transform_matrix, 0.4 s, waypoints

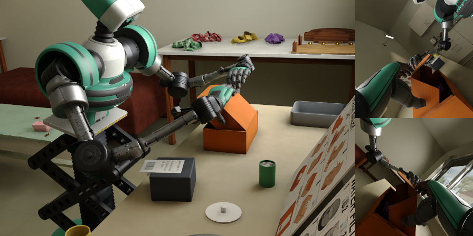R 509 44 887, 10 71 -69, -14 70 70, 82, tips 17 0 125, 21 97 125, 4 97 125, -13 97 121, -28 97 106. L 500 203 890, 18 -70 -69, 7 71 -71, 81, tips 18 -1 125, 21 -96 125, 4 -97 125, -13 -96 122, -28 -97 106. Base. Camera 898 -1151 1311, -40 85 -34, 91 41 -6
right matrix: -0.984 -0.145 0.102 0.509 -0.029 0.700 0.714 0.044 -0.175 0.699 -0.693 0.887; gripper: 0.082; thumb: 0.017 0.000 0.125; index: 0.021 0.097 0.125; middle: 0.004 0.097 0.125; ring: -0.013 0.097 0.121; little: -0.028 0.097 0.106
left matrix: -0.981 0.067 0.182 0.500 -0.082 0.706 -0.704 0.203 -0.175 -0.705 -0.687 0.890; gripper: 0.081; thumb: 0.018 -0.001 0.125; index: 0.021 -0.096 0.125; middle: 0.004 -0.097 0.125; ring: -0.013 -0.096 0.122; little: -0.028 -0.097 0.106
base: 0.000 0.000 0.000

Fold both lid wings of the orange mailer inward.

right matrix: -0.984 -0.145 0.100 0.510 -0.030 0.699 0.714 0.025 -0.174 0.700 -0.693 0.933; gripper: 0.083; thumb: 0.015 -0.002 0.124; index: 0.021 0.096 0.125; middle: 0.004 0.096 0.125; ring: -0.013 0.096 0.122; little: -0.028 0.096 0.107
left matrix: -0.982 0.066 0.179 0.499 -0.081 0.705 -0.705 0.222 -0.173 -0.706 -0.686 0.936; gripper: 0.083; thumb: 0.016 0.002 0.124; index: 0.021 -0.095 0.126; ring: -0.013 -0.097 0.122
